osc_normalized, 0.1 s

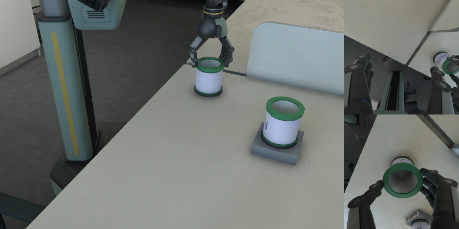R 425 -298 110, -1 -2 -100, 96 27 -2, 84, tips 0 -49 145, 23 48 147, 0 53 147, -23 48 147. L 483 -47 235, 0 0 -100, 0 -100 0, 126, tips 0 76 145, 23 -74 147, 0 -74 147, -23 -74 147. Camera 306 -1345 622, 0 82 -57, 100 0 0

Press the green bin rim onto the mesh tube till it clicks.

[-0.001, -0.003, -0.007, 0.000, 0.000, 0.000, -0.13, 0.000, -0.057, 0.000, 0.000, 0.032, 0.000, 0.000, 0.038, 0.000, 0.000, 0.032, 0.000, 0.000, 0.000, 0.000, 0.000, 0.000, 0.000, -1.00, 0.000, 0.000, 0.000, 0.000, 0.000, 0.000, 0.000, 0.000, 0.000, 0.000, 0.000, 0.000]
